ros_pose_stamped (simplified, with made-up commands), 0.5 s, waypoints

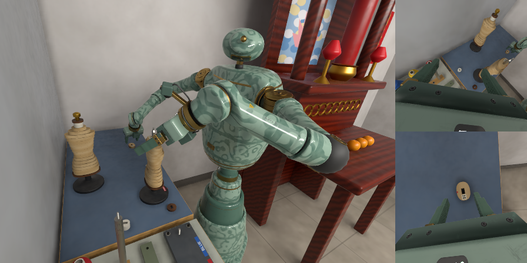R 414 -482 862, 3 -45 -89, -100 -9 1, 58. L 537 245 1237, 49 -60 -64, -77 -64 1, 99. Base. Camera 696 691 1485, -51 -76 -42, -85 52 8
right_pose: {position: {x: 0.4139, y: -0.4815, z: 0.8625}, orientation: {x: 0.720, y: -0.653, z: 0.170, w: 0.161}}
right_gripper: {position: 0.0582}
left_pose: {position: {x: 0.5371, y: 0.2453, z: 1.2368}, orientation: {x: 0.820, y: -0.383, z: 0.383, w: 0.184}}
left_gripper: {position: 0.0991}
base: {forward: 0.0000, left: 0.0000, turn_left: 0.000}

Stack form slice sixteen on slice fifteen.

right_pose: {position: {x: 0.4096, y: -0.5104, z: 0.8169}, orientation: {x: 0.712, y: -0.661, z: 0.172, w: 0.164}}
left_pose: {position: {x: 0.5372, y: 0.2448, z: 1.2368}, orientation: {x: 0.820, y: -0.384, z: 0.383, w: 0.184}}
